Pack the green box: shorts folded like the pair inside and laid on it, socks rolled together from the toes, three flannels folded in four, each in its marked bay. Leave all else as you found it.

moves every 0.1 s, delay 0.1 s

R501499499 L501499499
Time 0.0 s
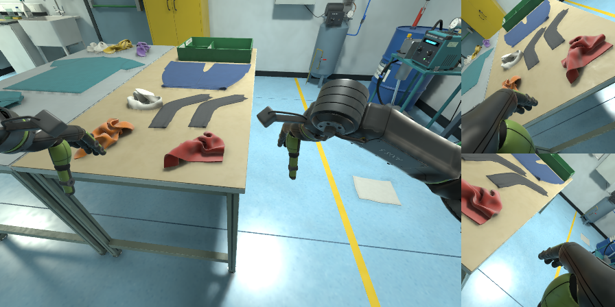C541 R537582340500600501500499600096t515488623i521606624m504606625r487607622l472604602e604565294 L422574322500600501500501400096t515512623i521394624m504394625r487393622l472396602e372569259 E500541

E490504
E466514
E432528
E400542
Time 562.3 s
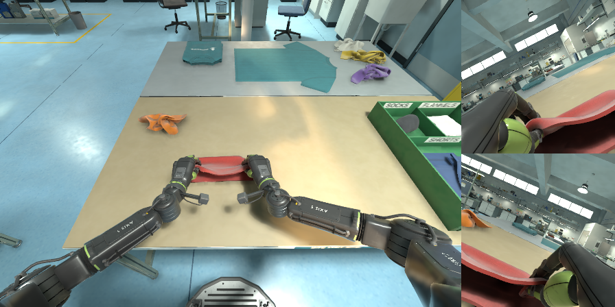C550 R515648359468575558496438578000t516540625i521555627m507553626r487547622l472549609e595605276 L470647358524576560504561421000t511454621i518443625m504443625r487449622l472447609e405616255 E500550

R500495499t499501497i500503499m498504498r500512500l500511500
R501496499t499498499i500501498m499503499r500508500l500506500 L501498499
R500496499t498490499i500507498m499510499r500510500l500510500
R500496500m500508500
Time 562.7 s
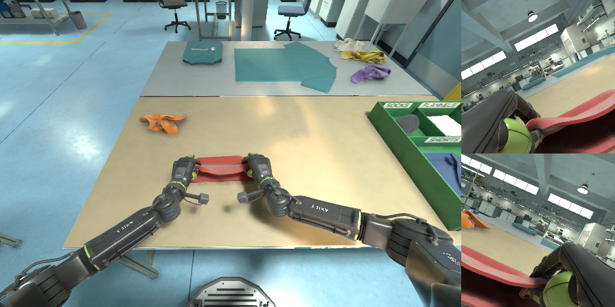C550 R515647359468575558496438578002t516539624i521557626m504555625r487555622l472556609e595605276 L470647358524576560504561421000t511454621i518443625m504443625r487449622l472447609e405616255 E500550

R500496500t499488500i499509499m500511500r500508500l500507500 L500499499
R500496499t500494500i500506500m500506500r500507500l500508500
R500495499t500496500i500505500m500504500r500506500l500507500
R501495499i500503501m500502500r500505500l500506500
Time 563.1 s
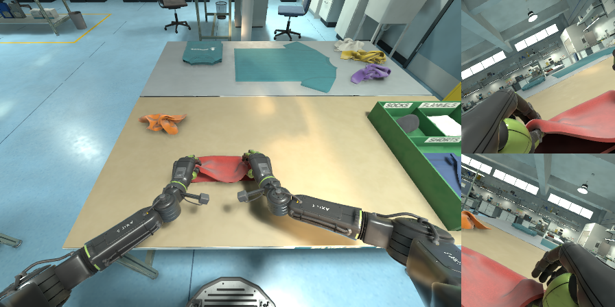C550 R515646359468575558496438578025t515526624i521566625m504567625r487565622l472566609e596604276 L471647358524576560504562421000t511454621i518443625m504443625r487449622l472447609e405616255 E500550

R505497499e505494502
R510499498t500498500m500501500
R513499497
R513499497i500501500m500501500r500501500l500501500
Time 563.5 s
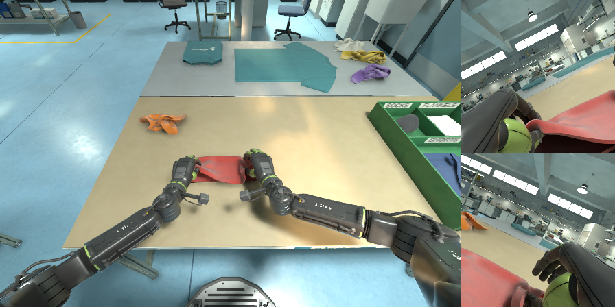C550 R516645359468575558496438578029t515525624i521570625m504569625r487570622l472571609e598603276 L471647358524576560504562421000t511454621i518443625m504443625r487449622l472447609e405616255 E500550

R513499498
R513499497t500499501m500502500r500501500l501502500
R514499495499500499500i500501500r500501500
R514498493498500497500t501499500i500501500r500501500
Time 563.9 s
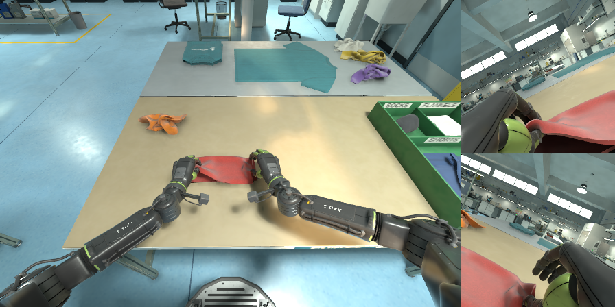C550 R523645359468575558496438578032t514523624i521570626m504570625r487571622l472573609e602601274 L471647358524576560504561421000t511454621i518443625m504443625r487449622l472447609e405616255 E500550

R515497492499501497500r500501500l500501500
R515497491499501497500t500498500i500501500m500501500r500501500
R515497491499501497500r500501500
R514497493499500497500t500499500l500501500
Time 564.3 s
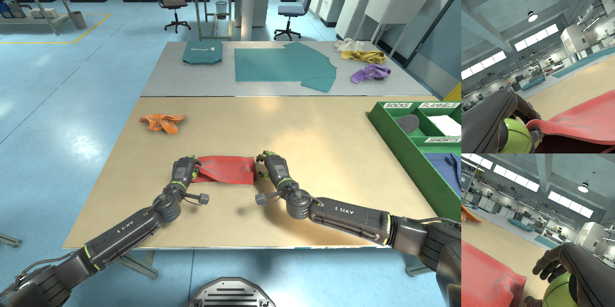C550 R528644356471577557495440580034t515523624i521571626m504571625r487572622l473574609e607598271 L471647358524576560504561421000t511454621i518443625m504443625r487449622l472447609e405616255 E500550

R509498495499500498500
hold
hold
hold
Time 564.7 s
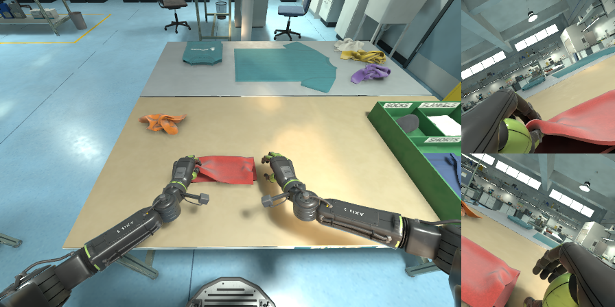C550 R533644353474579555493441581035t515521624i521572626m504572625r487573622l473575609e610596269 L471647358524576560504561421000t511454621i518443625m504443625r487449622l472447609e405616255 E500550

hold
hold
R499499500
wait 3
L500501500501499501500
L501502501501498503500
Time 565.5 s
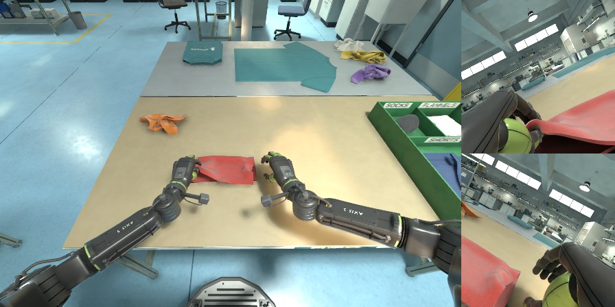C550 R533644354474579556493441581035t515521624i521572626m504572625r487573622l473575609e609596270 L471647358524576561504562421000t511454621i518443625m504443625r487449622l472447609e405616255 E500550

L502503501501497504500
L502503502502497504500
L502503501502497504500
L502502501502497503500
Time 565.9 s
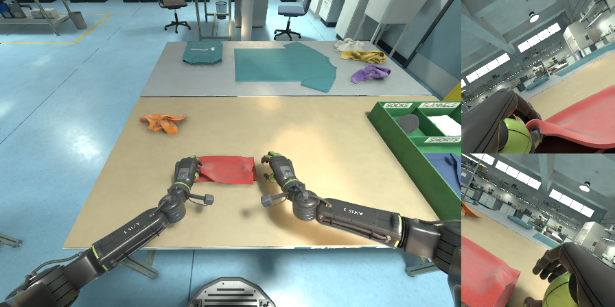C550 R533644354474579556493441581035t515521624i521572626m504572625r487573622l473575609e609596270 L471649359517576563504563423000t511454621i518443625m504443625r487449622l472447609e408618256 E500550

L501501500501498502500
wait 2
Lt508474486
Lt507482492i502516494m501508497r500498500l500498500
Lt505499500i502505498m501501499r500493500l500494500
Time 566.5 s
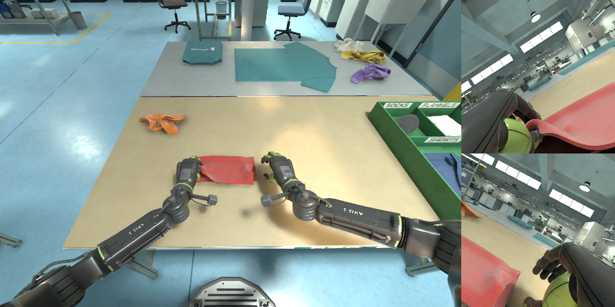C550 R533644354474579556493441581035t515521624i521572626m504572625r487573622l473575609e609596270 L471650359514576564504564423000t511454621i518443625m504443625r487449622l472447609e411619256 E500550

Lt503512503i502498500m500497500r500490500l500492500
Lt502514504i500497500m500497500l499492500
Lt502513503i500496500m500497500l500495500
Lt501506501i500498500l501497500
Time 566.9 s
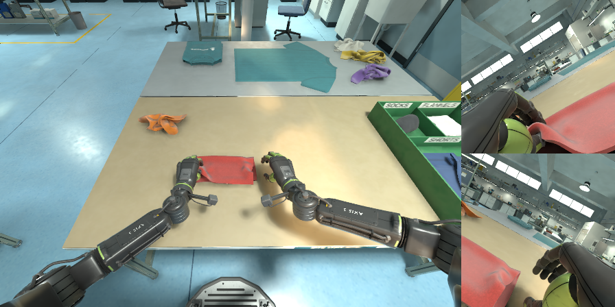C550 R533644354474579556493441581035t515521624i521572626m504572625r487573622l473575609e609596270 L471650359514575564504564424004t514460623i521442625m504441625r487441622l472441609e411619256 E500550

Lt500501500l501499500
Lt500502500i500497500m500497500r500496500l500496500
hold
hold
